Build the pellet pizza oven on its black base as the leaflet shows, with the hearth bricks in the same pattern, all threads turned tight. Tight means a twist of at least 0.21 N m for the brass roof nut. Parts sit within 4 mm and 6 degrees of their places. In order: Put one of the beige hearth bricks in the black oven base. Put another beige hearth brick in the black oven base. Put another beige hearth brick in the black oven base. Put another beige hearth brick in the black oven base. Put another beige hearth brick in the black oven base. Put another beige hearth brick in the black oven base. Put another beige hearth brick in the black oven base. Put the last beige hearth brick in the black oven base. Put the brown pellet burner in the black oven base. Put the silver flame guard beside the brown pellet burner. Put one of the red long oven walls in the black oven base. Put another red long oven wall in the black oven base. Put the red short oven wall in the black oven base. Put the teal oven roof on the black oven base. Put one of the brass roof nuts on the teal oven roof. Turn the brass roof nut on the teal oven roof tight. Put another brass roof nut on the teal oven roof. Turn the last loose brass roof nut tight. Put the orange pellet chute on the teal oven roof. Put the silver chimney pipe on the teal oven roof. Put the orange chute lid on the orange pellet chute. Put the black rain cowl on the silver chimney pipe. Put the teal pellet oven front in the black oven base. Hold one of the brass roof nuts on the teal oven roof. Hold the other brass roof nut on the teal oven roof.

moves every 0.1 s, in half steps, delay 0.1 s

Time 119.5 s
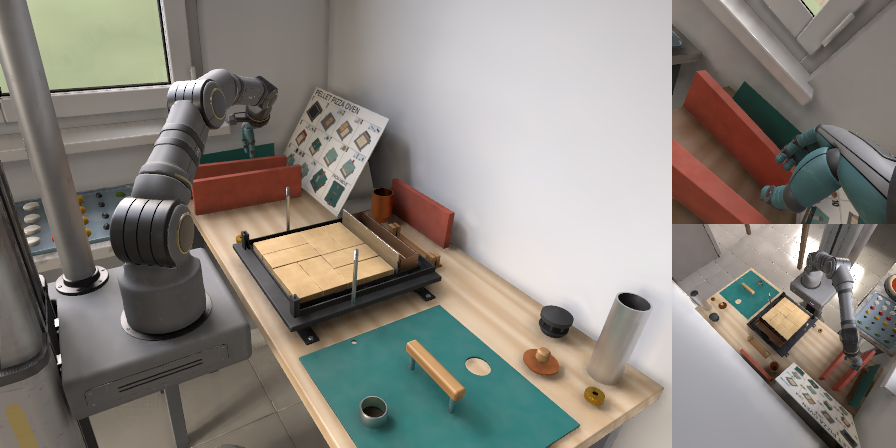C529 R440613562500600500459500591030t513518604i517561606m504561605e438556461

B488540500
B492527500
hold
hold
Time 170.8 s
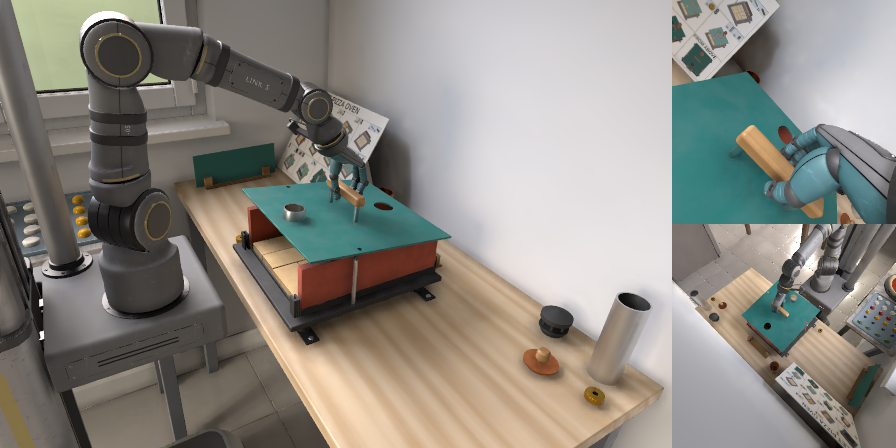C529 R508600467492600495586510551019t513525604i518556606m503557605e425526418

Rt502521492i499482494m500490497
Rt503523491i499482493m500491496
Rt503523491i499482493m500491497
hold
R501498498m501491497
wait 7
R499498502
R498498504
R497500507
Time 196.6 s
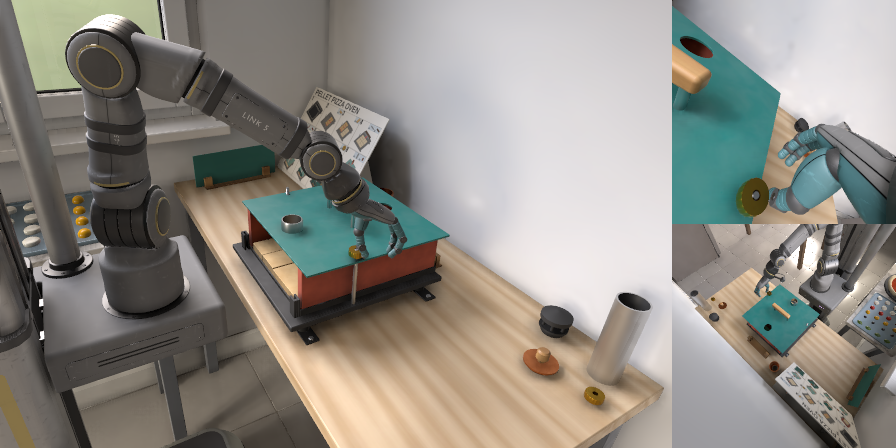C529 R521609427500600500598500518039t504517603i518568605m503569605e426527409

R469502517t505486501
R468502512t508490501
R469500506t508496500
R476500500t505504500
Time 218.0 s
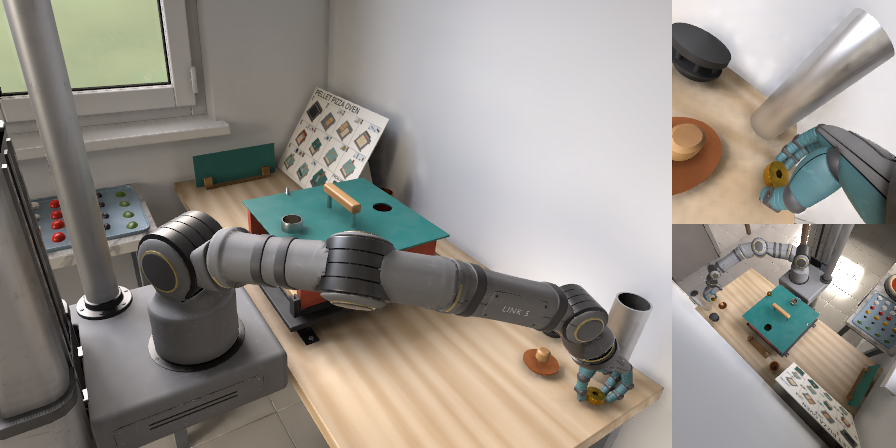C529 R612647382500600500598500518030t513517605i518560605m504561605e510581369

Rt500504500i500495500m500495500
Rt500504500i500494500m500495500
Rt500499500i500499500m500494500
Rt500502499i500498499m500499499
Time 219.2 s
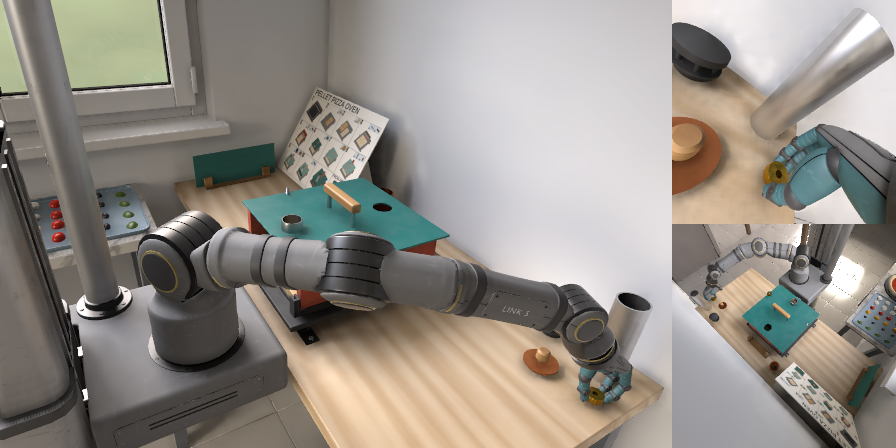C529 R612646382500600500598500518021t512521605i518555606m503554605e510581369

R497426501t503520494
R494400504i498485495
R489376510t503523492i498484494m501493497
R482364516t503524492i499483494
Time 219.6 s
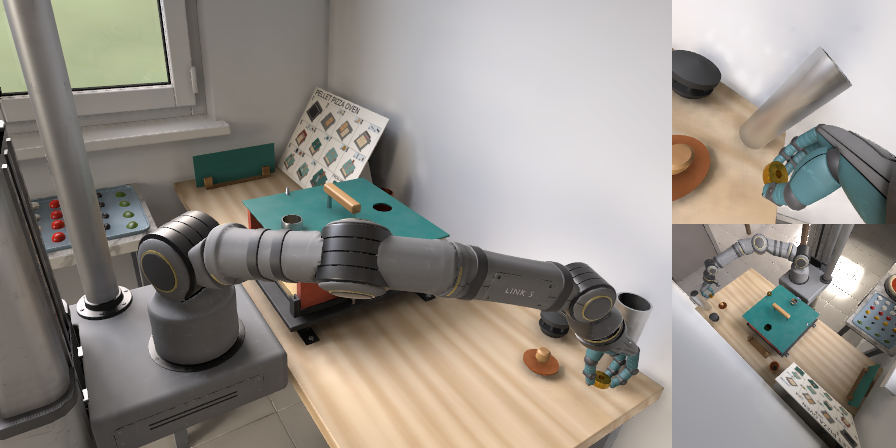C529 R611633383500600500598500518020t513522605i517555605m503554605e509574368

R466362527
R451368542
R431386557
R416408572500498500500
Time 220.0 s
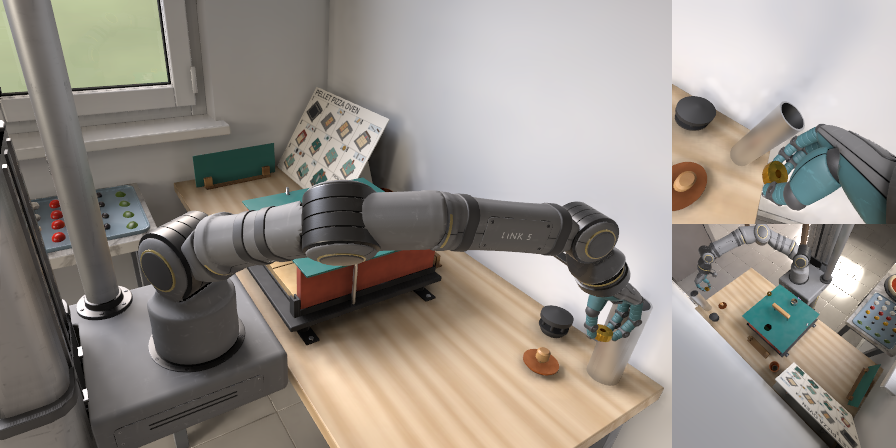C529 R605612389501600500598500518020t513522605i519555605m504553605e502560368

R401436581e423396510
R393456588499494502500e420404517
R387472592501488503500e419416519
R384478593501480503500e422430518
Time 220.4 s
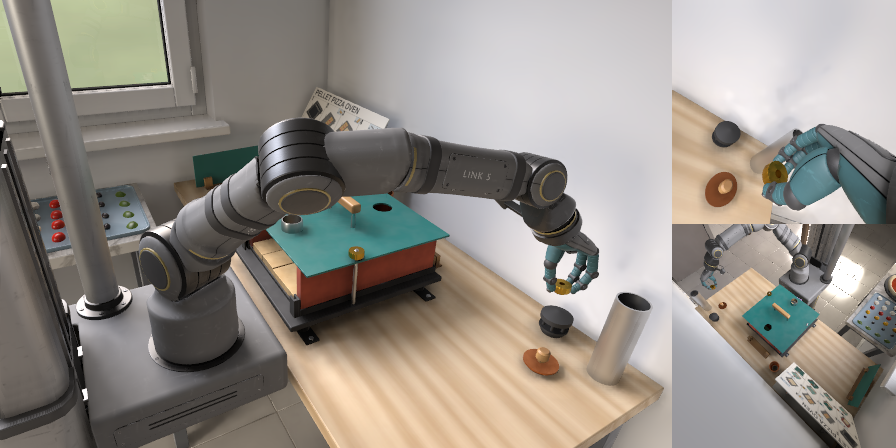C529 R589603401501600499598499520020t513522605i519555605m504553605e490544369

R383480595501474503500
R385480596499472502500
R385478596500472500500
R385478596500472500500
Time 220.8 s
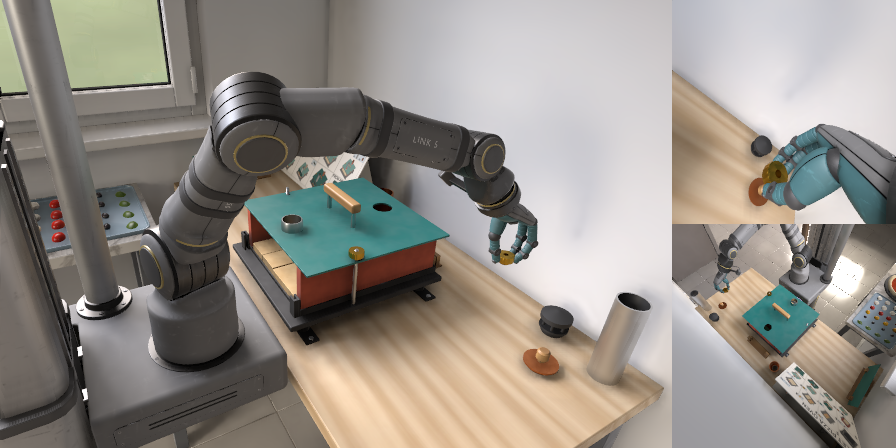C529 R570600416501600499594500534020t513522605i519555605m504553605e477535372

R386478594502472501500
R386478594501472503500
R388478595501472503500
R387478596499470502500
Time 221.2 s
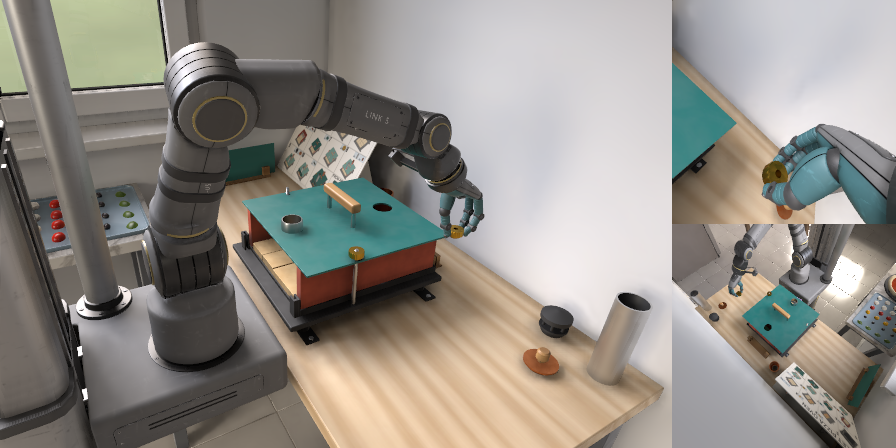C529 R554597429501600500589500545020t513522605i519555605m504553605e468530375

R387478596499470502500
R387476596502470501500t504524492
R385474596502472501500e481502478
R386472594502472501500
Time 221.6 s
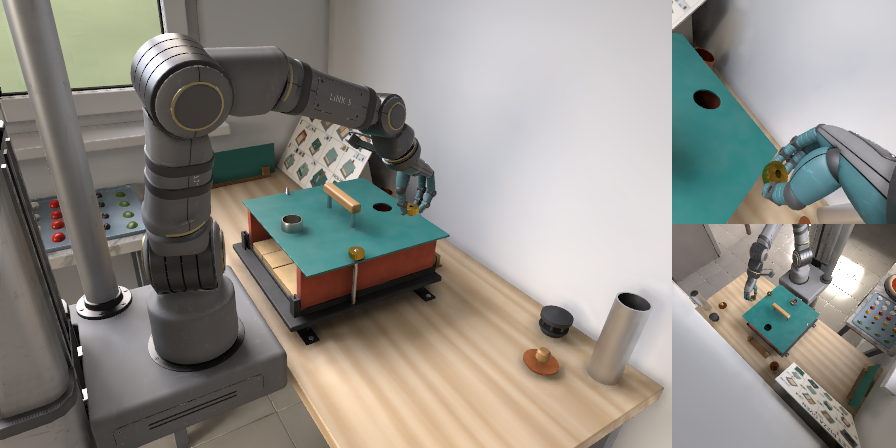C529 R534593446500600499580500560020t514521605i519555605m504553605e460528375

R386472594502472501500
R388474595502472501500
R388474595502472501500
R386476594500470500500
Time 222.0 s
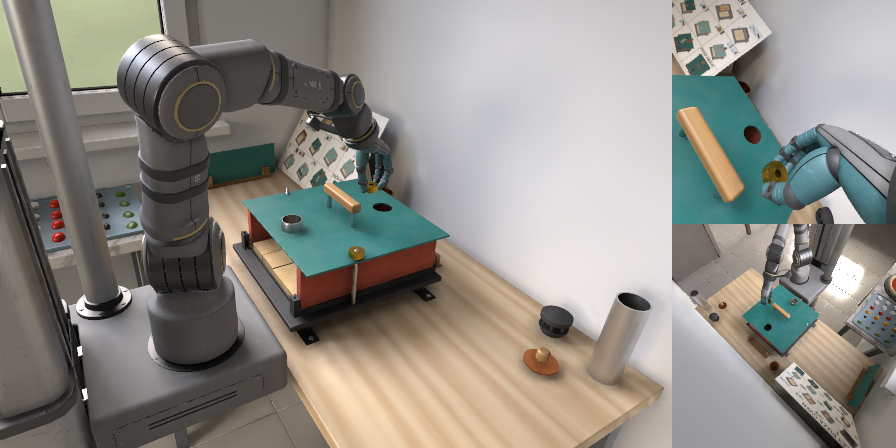C529 R518590459500600499571500570020t514521605i519555605m504553605e459528374

R386476594500470500500
R386478594502472501500e503494532
R386478594502472501500
R388484595502472501500
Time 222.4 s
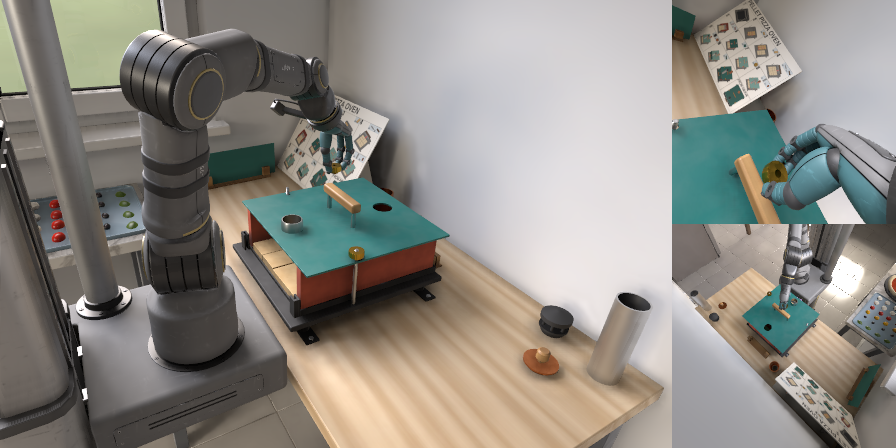C529 R498586475501600500558500581020t514521605i519555605m504553605e458527379

R390502591501472503500
R394524586499472502500
R410558574500472500500
R431584557500474500500
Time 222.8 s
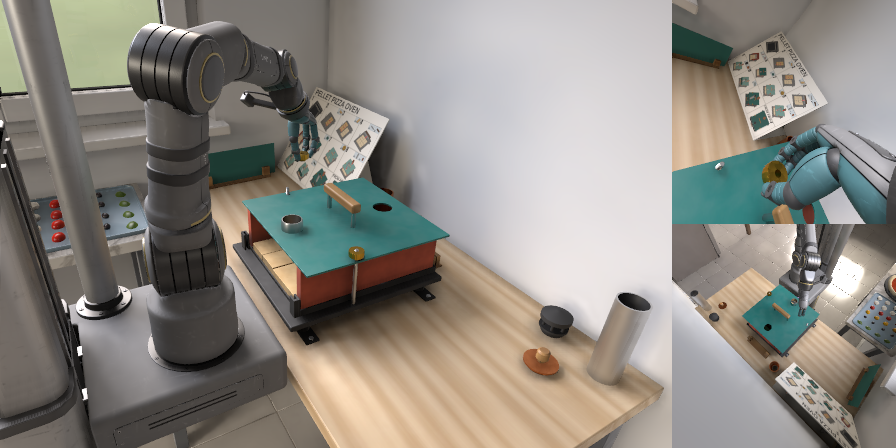C529 R483587488500600499547501588020t514521605i519555605m504553605e457526387

R459596534502478501500
R479588517502482501500
R495562506502488501500
hold
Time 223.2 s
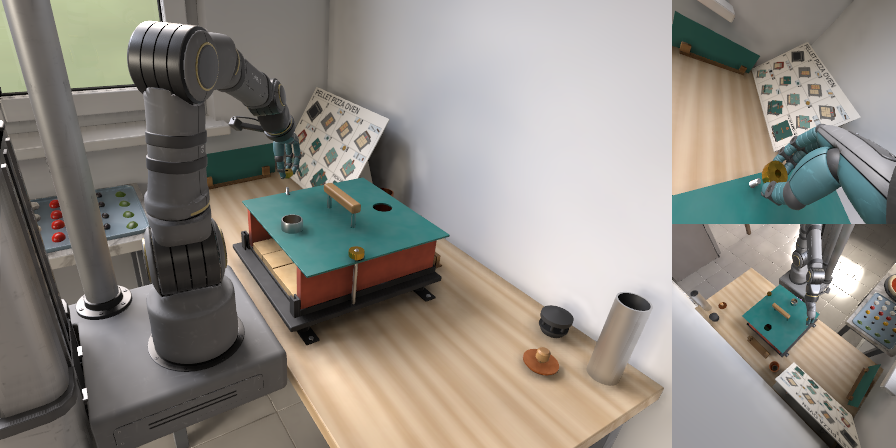C529 R475602494500600499535500594020t514521605i519555605m504553605e452526397

hold
hold
hold
hold
R505504498502500501500
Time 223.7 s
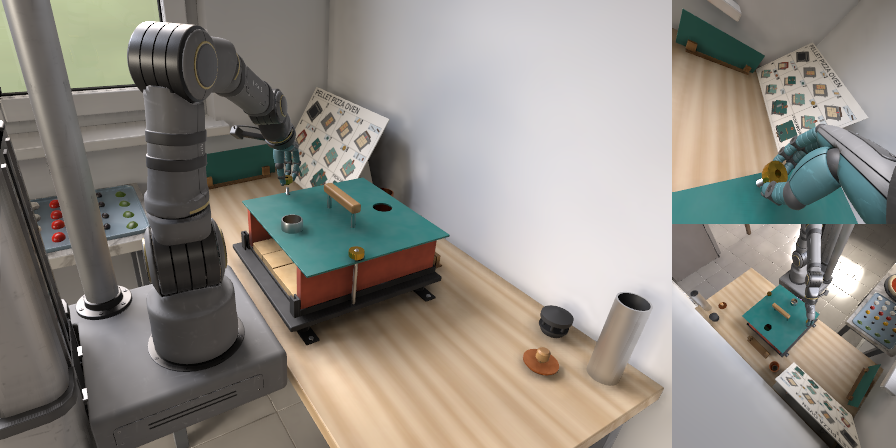C529 R475604494500600500534500594020t514521605i519555605m504553605e452526398

R507508499504500502500
R507510499
R505506498
hold
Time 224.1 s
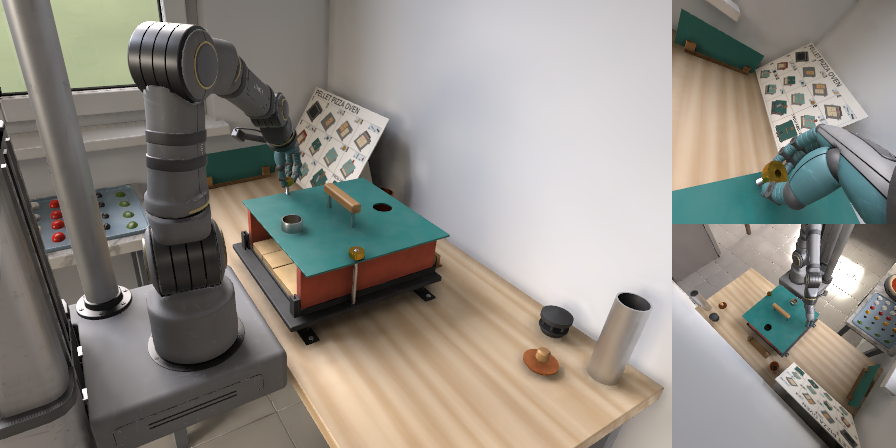C529 R476605494500600501534499594020t514521605i519555605m504553605e452526398

hold
hold
R501504498502500501500t503524491i498482493m500494498
R499508497504500502500
R499510497
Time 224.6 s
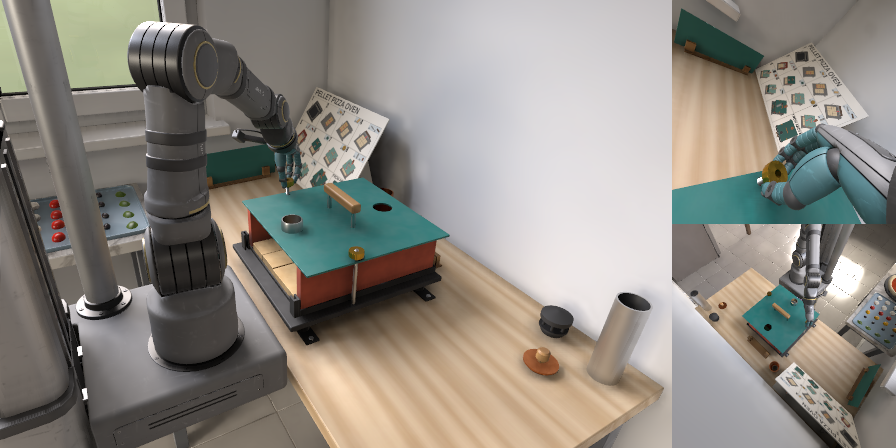C529 R476606494500600502534499594020t514522605i519555605m504553605e452526398

R501508498
R503506499
R503504499
hold
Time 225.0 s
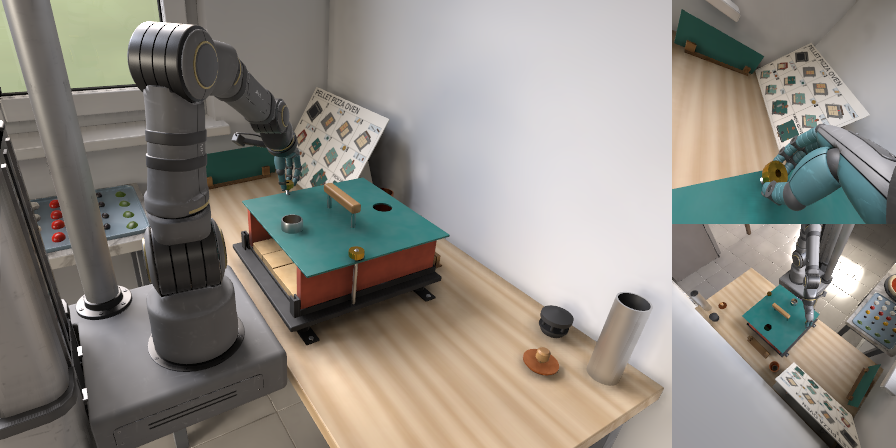C529 R476607494499600503534498594020t514522604i519555605m503553605e452526399

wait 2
R500508500
R501516498500502500500
R501518498500514500500
R501512498500526500500
